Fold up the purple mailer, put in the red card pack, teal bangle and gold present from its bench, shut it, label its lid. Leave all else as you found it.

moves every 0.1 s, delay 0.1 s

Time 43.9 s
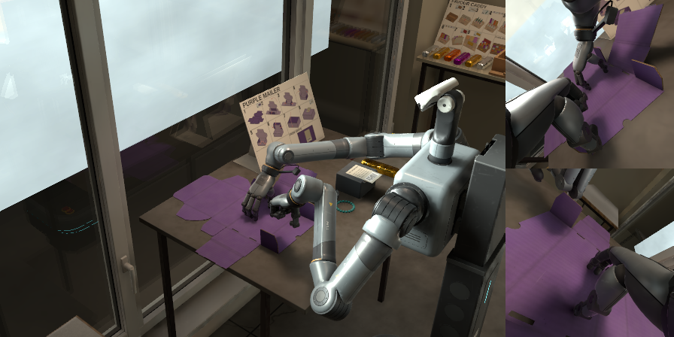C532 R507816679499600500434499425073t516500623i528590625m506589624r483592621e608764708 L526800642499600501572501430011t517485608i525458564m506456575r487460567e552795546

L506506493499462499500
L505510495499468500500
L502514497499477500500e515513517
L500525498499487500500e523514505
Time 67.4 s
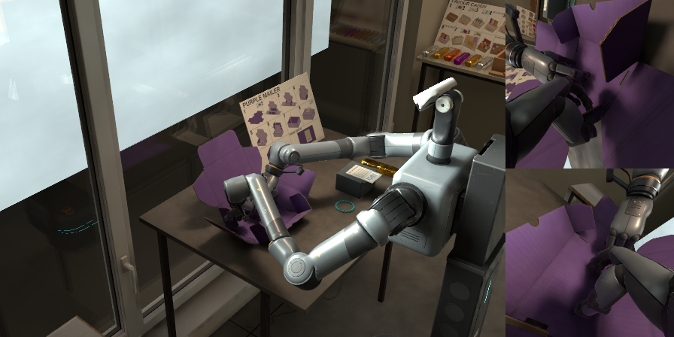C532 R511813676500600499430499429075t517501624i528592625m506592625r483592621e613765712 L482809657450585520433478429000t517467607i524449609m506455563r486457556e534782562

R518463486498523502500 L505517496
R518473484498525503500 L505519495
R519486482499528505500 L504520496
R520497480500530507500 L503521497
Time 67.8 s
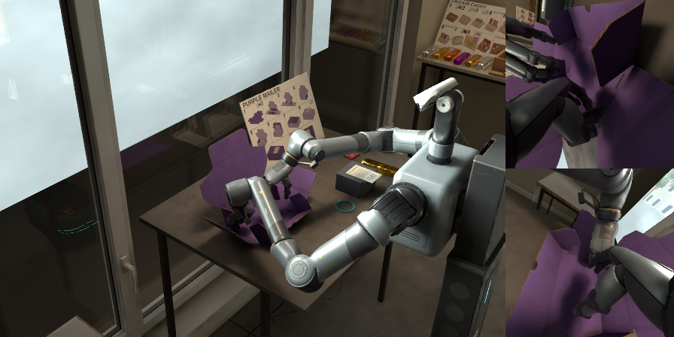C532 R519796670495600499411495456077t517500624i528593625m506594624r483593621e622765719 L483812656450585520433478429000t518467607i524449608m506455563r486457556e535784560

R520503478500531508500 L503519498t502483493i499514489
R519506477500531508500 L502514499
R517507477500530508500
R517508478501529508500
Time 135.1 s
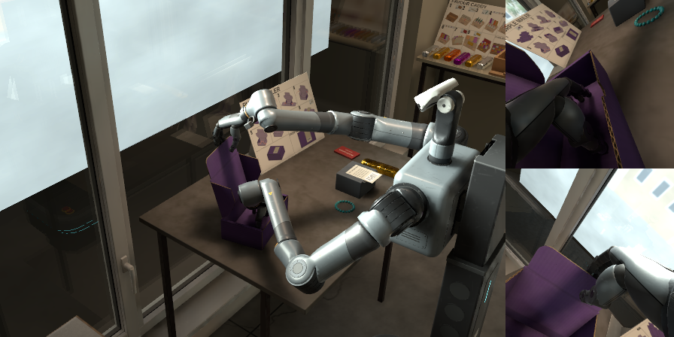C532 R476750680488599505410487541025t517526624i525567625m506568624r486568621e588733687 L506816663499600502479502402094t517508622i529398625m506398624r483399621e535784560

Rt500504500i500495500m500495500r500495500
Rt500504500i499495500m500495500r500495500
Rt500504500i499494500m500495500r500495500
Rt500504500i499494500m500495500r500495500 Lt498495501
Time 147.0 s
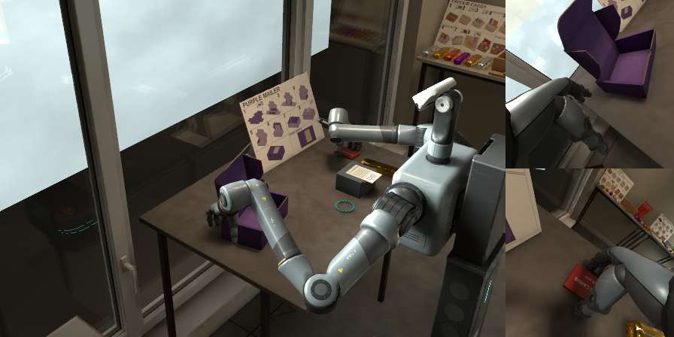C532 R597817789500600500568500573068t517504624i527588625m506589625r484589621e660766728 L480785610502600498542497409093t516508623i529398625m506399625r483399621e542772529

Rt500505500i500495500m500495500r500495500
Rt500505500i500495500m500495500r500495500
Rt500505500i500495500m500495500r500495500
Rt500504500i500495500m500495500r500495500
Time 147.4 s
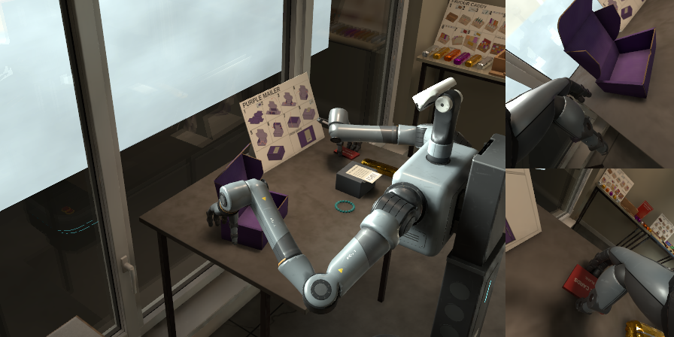C532 R597817789500600500568500573057t517510624i527583625m506583625r484582621e660766728 L480785610502600498542497409093t516508623i529398625m506399625r483399621e542772529

Rt501500500i500499500m500499500r500495500
Rt500505500i500498500
R500501500t501511499i500496499m500499499r500499500
R500502500t500516499i500494499m500497499r500499500
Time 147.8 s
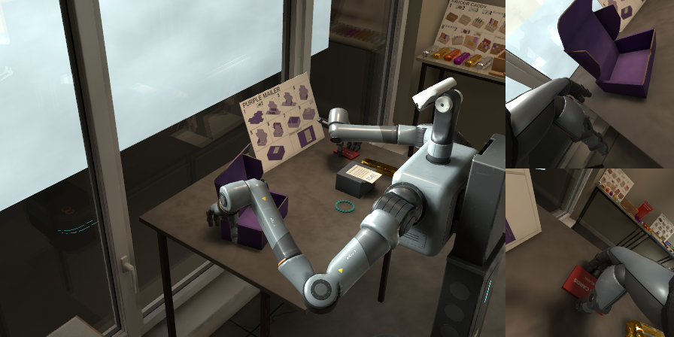C532 R597817789500600500568500573055t517509624i527581625m506581625r485578621e660766728 L480785610501600498542497409093t516508623i529398625m506399625r483399621e542772529

Rt500514499
R500502500t500515499i499492500m500495500
L500500500
R501502500 L500500501
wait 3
R501501500 L500499500
R501497500e500496500 L500494500e500496501
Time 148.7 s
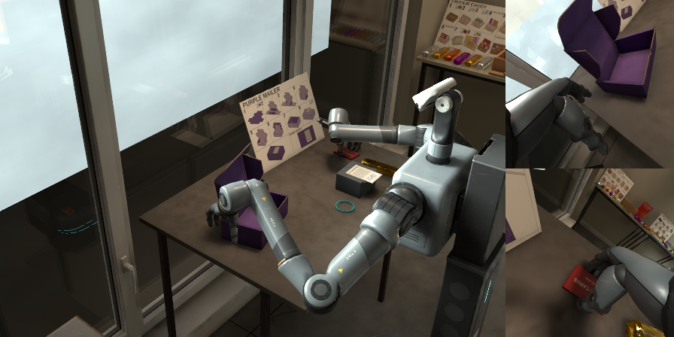C532 R596817789500600500568500573053t517511624i527581625m506581625r485579621e660766728 L480785610502600498542497409093t516508623i529398625m506399625r483399621e542772529

R501490500e500489500 L500488500e500490501
R500483500e499482500 L500482500e500483501
R500477500e499478500 L501478500e499478500
R499472500e499476501 L500473499e498476500
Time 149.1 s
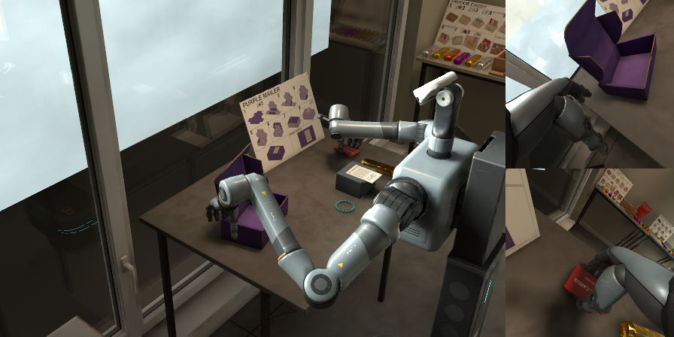C532 R597812789500600500568500573053t516511624i527581625m506581625r485578621e660762728 L479779610502600498542497409093t516508623i529398625m506399625r483399621e542768529

R499473500e500478501 L500474499e498477500
R500479500e500480500 L500479500e499480500
R500481500e500481500 L500481500e500481501
R500480500e500480500 L500480500e500480501
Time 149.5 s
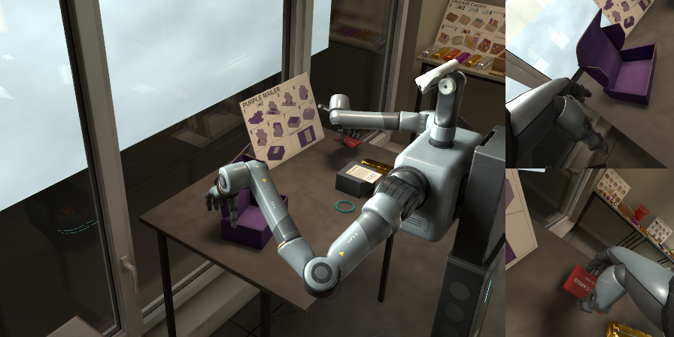C532 R597801789500600500568500573053t516511624i527581625m506581625r485578621e660752728 L479768610502600498542497409093t516508623i529398625m506399625r483399621e541759529

R500480499e499480500 L500480500e500480500
R501480499e500480500 L500480500e500480500
R500479500e500480500 L500480500e500480500
R500480500e499480500 L500480500e500480500
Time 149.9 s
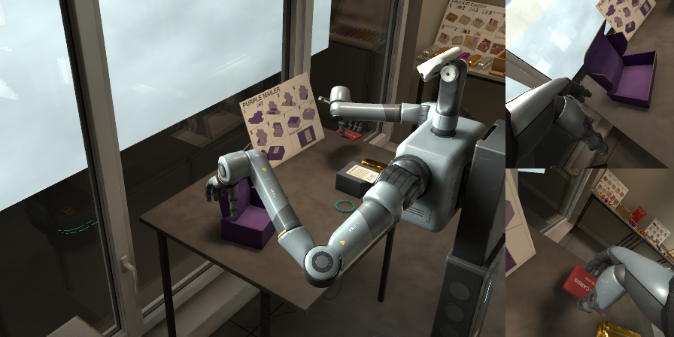C532 R597792789500600500568500573053t516511624i527581625m506581625r485578621e660744728 L479760610501600498542497409093t516508623i529398625m506399625r483399621e542750530

R500480500e499479500 L501479500e500479500
R500479500e500478500 L501479499e500479500
R500478500t502514499m500495499e500479500 L500479499e500479500
R501480500e500480500 L500480500e500480500
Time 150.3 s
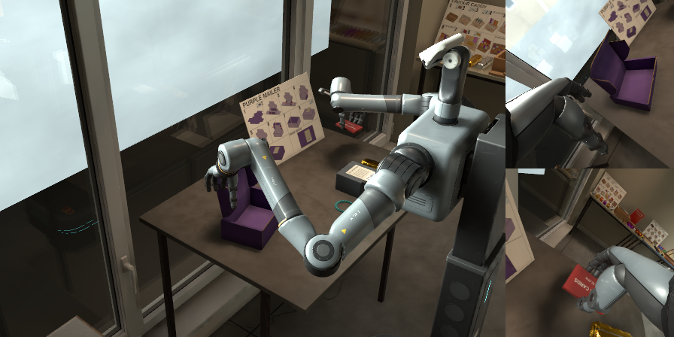C532 R596784789500600500568500573053t516511624i527581625m506581625r485578621e660735728 L480751610502600498542497409093t516508623i529398625m506399625r483399621e542741529

R500481500e500480500 L500480500e500480500
R500482500e499480500 L500482500e500480500
R500484500e499481499 L500485500e502481500
R500490500e499487499 L500491500e502487500
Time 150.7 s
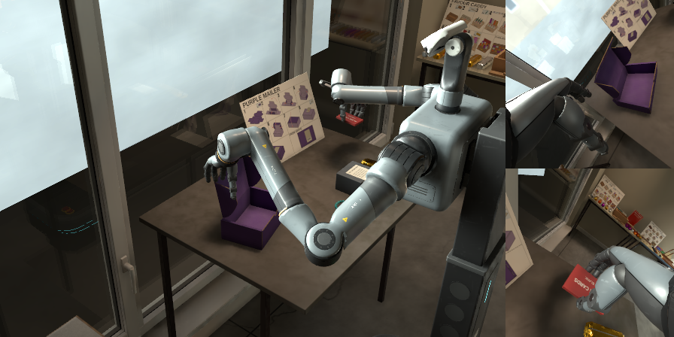C532 R596775789500600500568500573053t517511624i527581625m506581625r485578621e660726728 L479742610502600498542497409093t516508623i529398625m506399625r483399621e542732529

hold
hold
R500499500
hold
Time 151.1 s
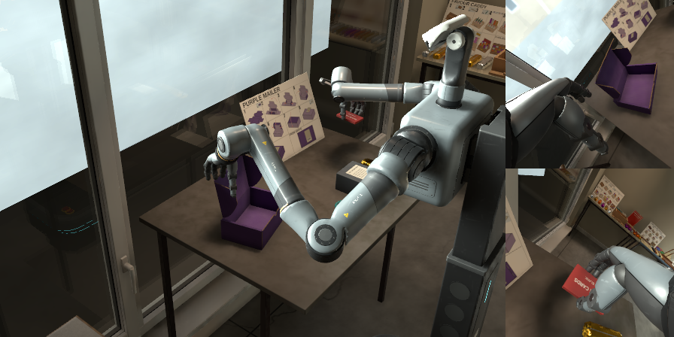C532 R596774789500600500568500573053t517511624i527581625m506581625r485578621e660723728 L479741610502600498542497409093t516508623i529398625m506399625r483399621e542729529

hold
R494499486500496500500
R486500471500491499500
R479501457500486499500
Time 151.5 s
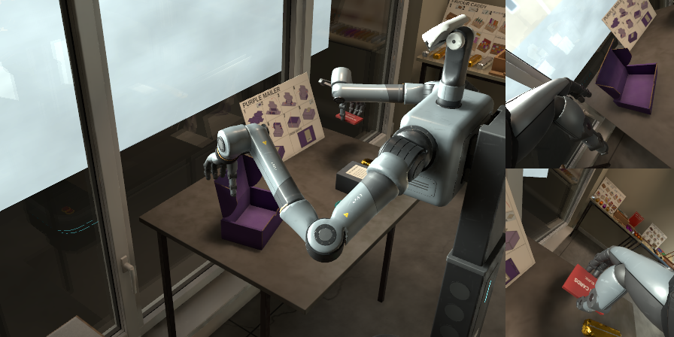C532 R595774785500600500565500576053t517511624i527581625m506581625r485578621e660723727 L480741610501600498542497409093t516508623i529398625m506399625r483399621e542729529

R475500449500483500500e506505498
R474500446500482500500e503505498
R473500446500482500500e498506497
R473501445499482500500e494507497
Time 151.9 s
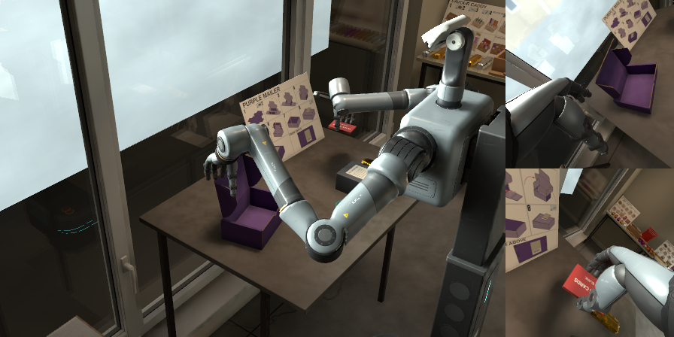C532 R584774763500600501544499590053t517511624i527581625m506581625r485578621e663726726 L479741610502600498542497409093t516508623i529398625m506399625r483399621e542729529

R473501445499482500500e490508497
R472500446499482500500e487508497
R472500446500481500500e484507496
R472500446500480500500e482507496
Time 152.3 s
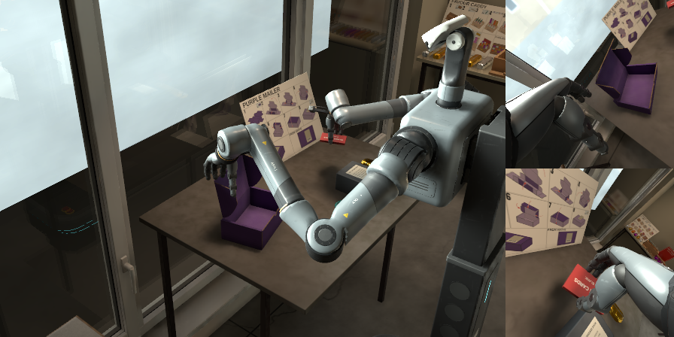C532 R572774740500600500518500598053t517511624i527581625m506581625r485578621e659729725 L479741610502600498542497409093t516508623i529398625m506399625r483399621e542729529

R472500446499479499500e480507496
R471500447499478500500e478506495
R470500447500477500500e477504495 L500499500
R470501447500476500500e475503494
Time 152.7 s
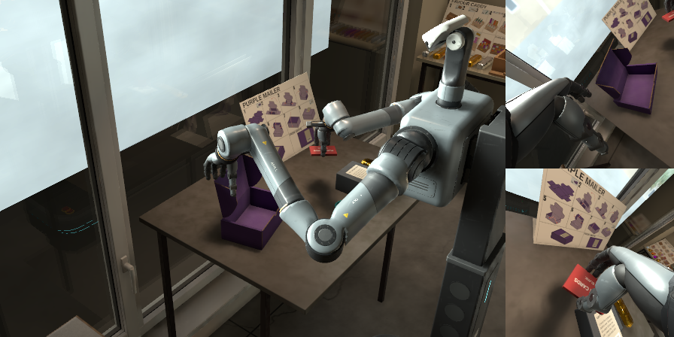C532 R560774717500600500486500599053t517511624i527581625m506581625r485578621e650732723 L479741610501600498542497409093t516508623i529398625m506399625r483399621e542729529

R469501448499474500500e475502493
R469501449499473500500e474500493
R468501449500473500500e473499492
R467502450500472500500e473498492
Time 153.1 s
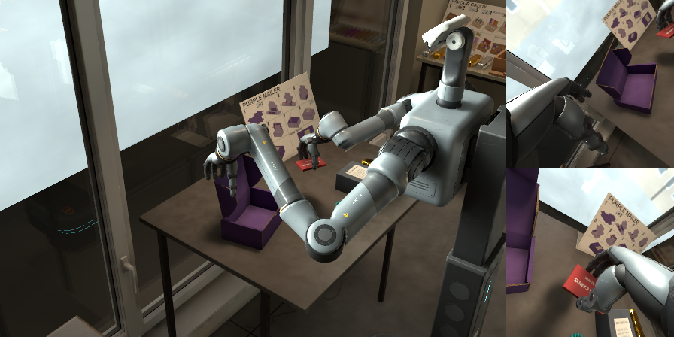C532 R547775694501600501449500586053t517511624i527581625m506581625r485578621e638733720 L480741610501600498542497409093t516508623i529398625m506399625r483399621e542729529

R466503452499470500500e474497491
R463505453499469500500e473495490
R460507454499470501500e470494487
R459511463499478501500
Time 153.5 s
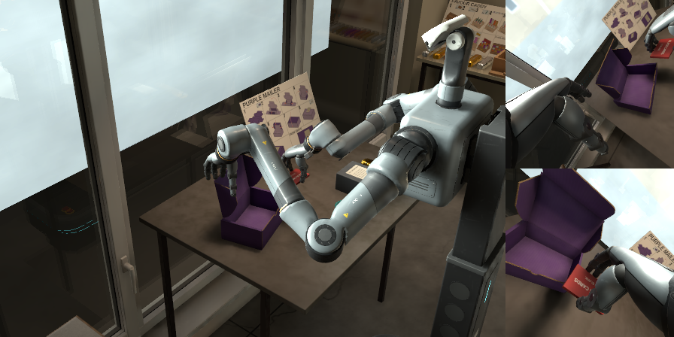C532 R531776673501600501417500556053t517511624i527581625m506581625r485578621e626731715 L480741610501600498542497409093t516508623i529398625m506399625r483399621e542729529

R461515476499488500500
R465518493499495501500
R471521508
R480518514
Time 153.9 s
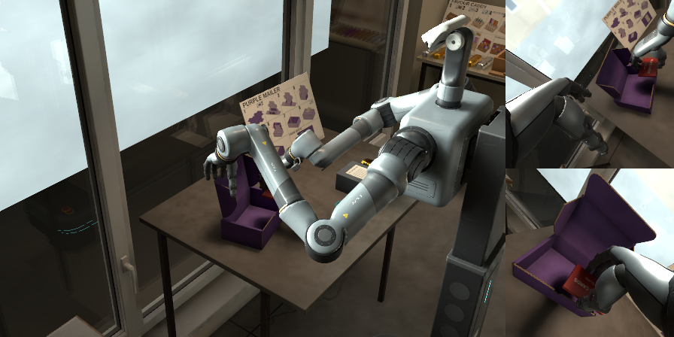C532 R516783664501600500409501541053t517511624i527581625m506581625r485578621e614731707 L479741610502600498542497409093t516508623i529398625m506399625r483399621e542729529

R489512512
R495506507
hold
hold
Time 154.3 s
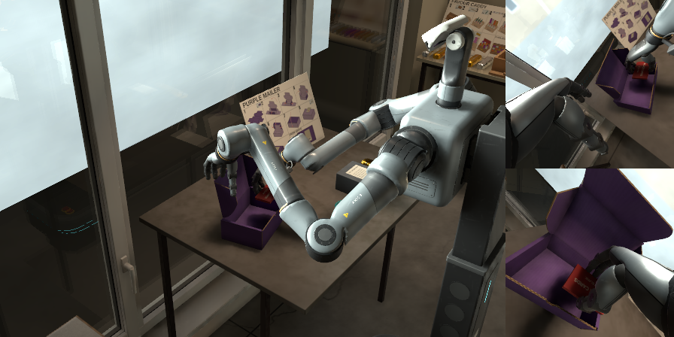C532 R511788668500600500409500541053t517511624i527581625m506581625r485578621e612732704 L479741610501600498542497409093t516508623i529398625m506399625r483399621e542729529

hold
hold
hold
R494512501
R489526502500501500500e492504488
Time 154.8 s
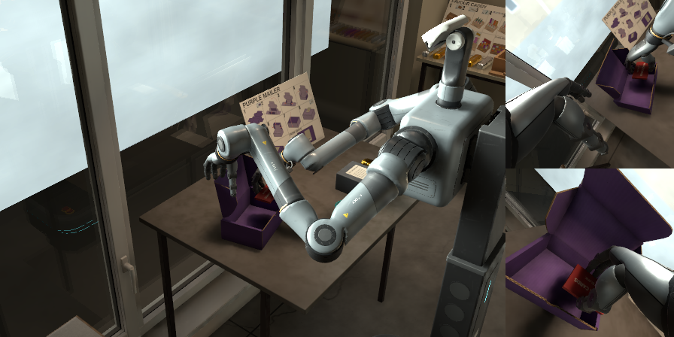C532 R511788668500600500409500541053t517511624i527581625m506581625r485578621e612732704 L480741610502600498542497409093t516508623i529398625m506399625r483399621e542729529

R490533502
R493533502
R497535502
R500535501
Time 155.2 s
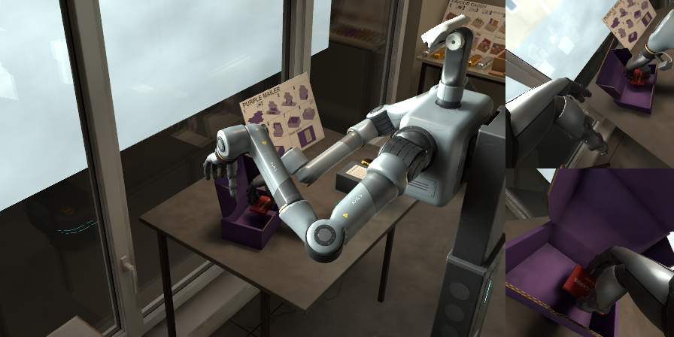C532 R507803669501600500409501542053t517511624i527581625m506581625r485578621e609735699 L479741610502600498542497409093t516508623i529398625m506399625r483399621e542729529

R501529500
R501521500
R500514500e498502495
R500510500
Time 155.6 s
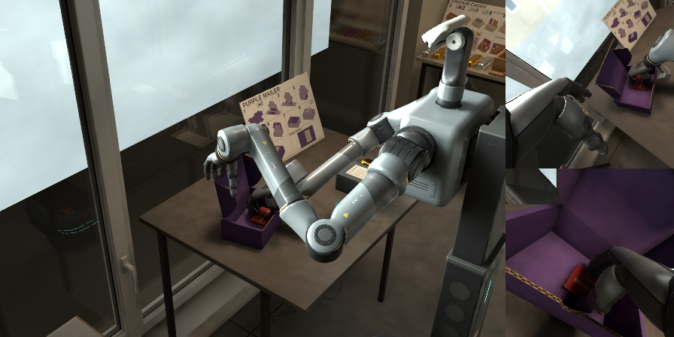C532 R507814669500600500409501542053t517511624i527581625m506581625r485578621e609739693 L479741610501600498542497409093t516508623i529398625m506399625r483399621e542729529

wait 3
Rt500511499i500494499m500496499
Rt500504500i500498500m500499500
Rt500499500i500501500m500501500r500501500
Rt500499500i500501500m500501500r500502500
Rt500498500i500502500m500502500r500503500
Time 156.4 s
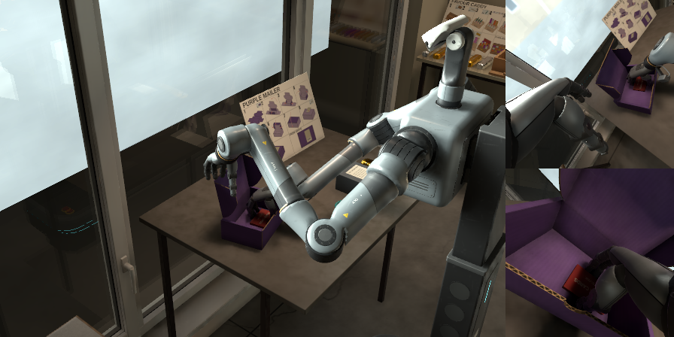C532 R507816669500600500409500542056t517510624i527583625m506582625r485579621e609739693 L480741610502600498542497409093t516508623i529398625m506399625r483399621e542729529

Rt500498500i500502500m500503500r500503500
Rt500494500i501506500m500506500r499507500
Rm500506500r499508500
R500500500
Rt500499500
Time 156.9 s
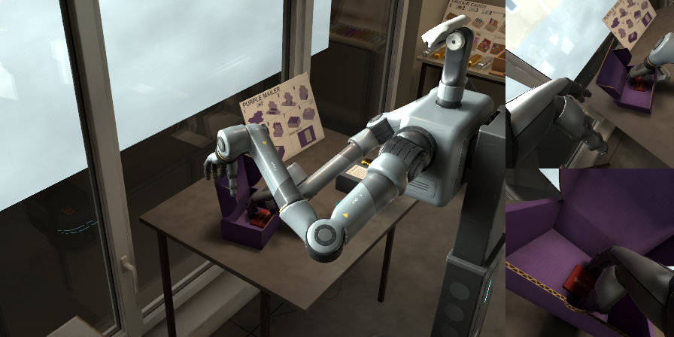C532 R507816669500600500409500542066t517505624i527588625m506587625r484586621e609739693 L479741610502600498542497409093t516508623i529398625m506399625r483399621e542729529

R500499500
R500494500r500501500
R500485500
R501468499
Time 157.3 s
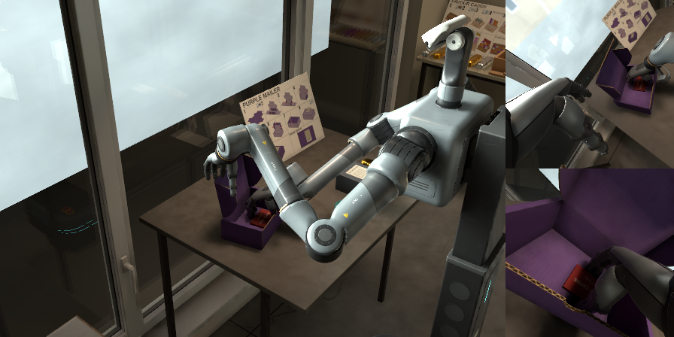C532 R507815669500600500409500542069t517504624i527589625m506589625r484589621e609739693 L479741610502600498542497409093t516508623i529398625m506399625r483399621e542729529

R502455499
R506453498e502485519
R509459496e502486517
R507470496
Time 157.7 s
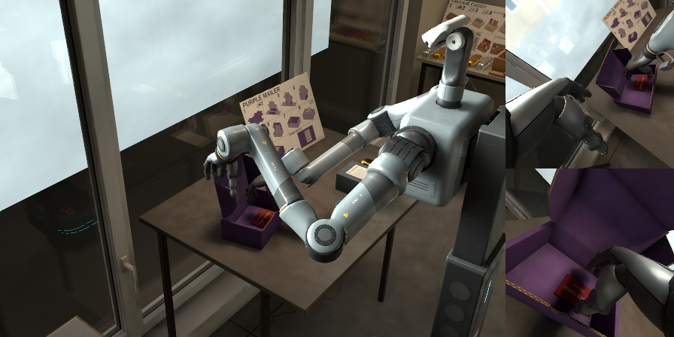C532 R508799668500600500409500542069t517504624i527589625m506589625r484589621e610734700 L479741610502600498542497409093t516508623i529398625m506399625r483399621e542729529

R505482497
R502491498
hold
hold
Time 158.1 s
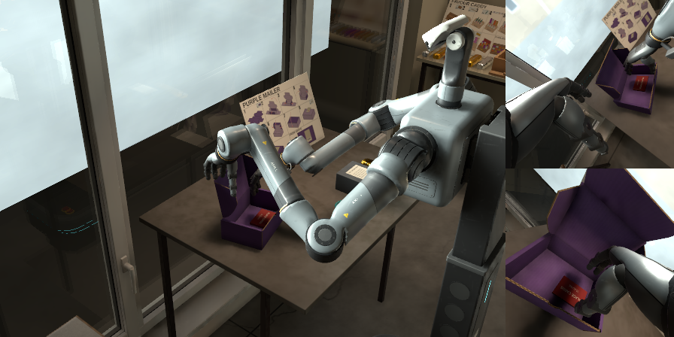C532 R510789667500600500409500542069t517504624i527589625m506589625r484589621e611732703 L480741610502600498542497409093t516508623i529398625m506399625r483399621e542729529

hold
R501500500
Rt500498500i500503500m500495498r500499500
Rt500493500i501508500m500478490r501484496
Rt500488499i501513500m500463473r503464482
Rt500486498i501512499m500463461r503455460
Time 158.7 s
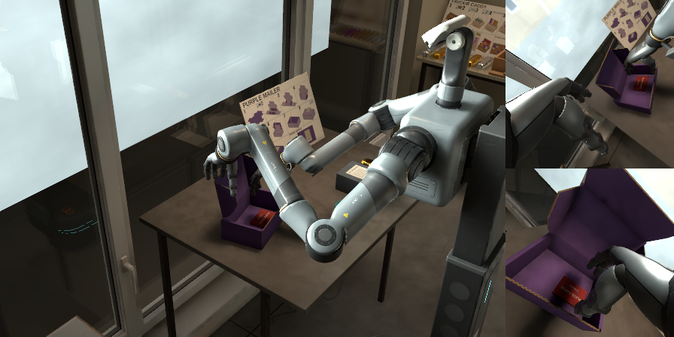C532 R511789667500600500409500542069t516501624i528592625m506581622r484585620e611732703 L479741610501600498542497409093t516508623i529398625m506399625r483399621e542729529

Ri501508498m500478463r502470455
Ri500503499r501487469
Rm500498491
Rm500500496r500499494
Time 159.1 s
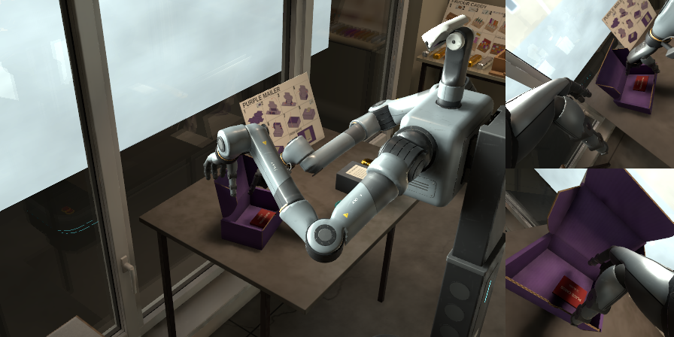C532 R511789667500600500409500542069t516488622i529603625m506544578r487541573e611732703 L479741610502600498542497409093t516508623i529398625m506399625r483399621e542729529

Rm500500498r500500496
hold
hold
hold
hold
